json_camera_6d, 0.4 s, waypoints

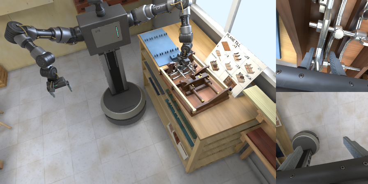R -523 4 1329, 9 61 79, -93 33 -15, 110. L 346 -194 1572, -7 66 75, 43 70 -58, 40. Base. Camera 1216, -9 -61 -79
{"right": {"position": [-0.523, 0.004, 1.329], "rotation": [0.355, 0.721, -0.595, -0.930, 0.335, -0.149], "gripper": 0.110}, "left": {"position": [0.346, -0.194, 1.572], "rotation": [0.902, -0.282, 0.327, 0.427, 0.698, -0.575], "gripper": 0.040}, "base": [0.000, 0.000, 0.000]}

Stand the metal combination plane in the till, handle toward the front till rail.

{"right": {"position": [-0.523, 0.004, 1.328], "rotation": [0.355, 0.721, -0.596, -0.930, 0.335, -0.149], "gripper": 0.110}, "left": {"position": [0.346, -0.245, 1.512], "rotation": [0.904, -0.304, 0.302, 0.427, 0.699, -0.574], "gripper": 0.040}, "base": [0.000, 0.000, 0.001]}
